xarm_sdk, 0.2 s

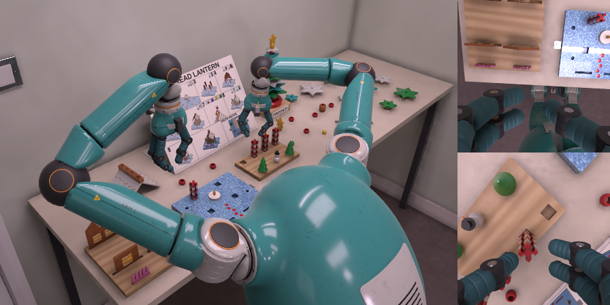R 485 -297 126, 5 5 -100, 71 70 7, 28, tips 0 -23 145, 12 22 147, -12 22 147. L 342 147 306, 0 0 -100, 0 -100 0, 17, tips 0 17 145, 12 -17 147, -12 -17 147. Base. Camera -364 642 937, 59 -57 -58, -69 -72 0
right.set_servo_cartesian([484.9, -296.6, 125.7, 175.9, 0.0, 134.3])
right.set_gripper_position(188)
right.move_thumb(0.0, -23.1, 145.2)
right.move_index(11.5, 21.9, 146.6)
right.move_middle(-11.5, 21.9, 146.7)
left.set_servo_cartesian([341.9, 146.7, 305.9, 179.9, 0.0, 0.1])
left.set_gripper_position(113)
left.move_thumb(0.0, 17.4, 145.3)
left.move_index(11.5, -16.5, 146.7)
left.move_middle(-11.5, -16.5, 146.7)
base.move(0.0, 0.0, 0.0)

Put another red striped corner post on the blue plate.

right.set_servo_cartesian([486.8, -311.4, 111.0, 175.9, 0.1, 134.5])
right.move_thumb(0.0, -23.2, 145.2)
right.move_index(11.5, 22.1, 146.5)
right.move_middle(-11.5, 22.0, 146.6)
left.set_servo_cartesian([341.9, 146.7, 305.8, 179.9, 0.0, 0.1])
left.move_thumb(0.0, 18.0, 145.5)
left.move_index(11.5, -16.8, 146.3)
left.move_middle(-11.5, -16.8, 146.3)
base.move(0.0, -0.1, 0.0)
